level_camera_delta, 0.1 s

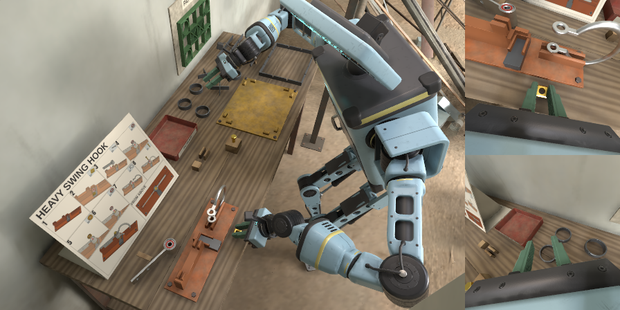R -94 841 1078, -78 58 -25, -31 0 95, 35. L 25 979 491, -66 71 24, 34 0 94, 21. Base. Camera 1001, 1 77 64, 100 -1 0

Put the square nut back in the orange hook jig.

R500500500 L482478499500500500479 B500500500
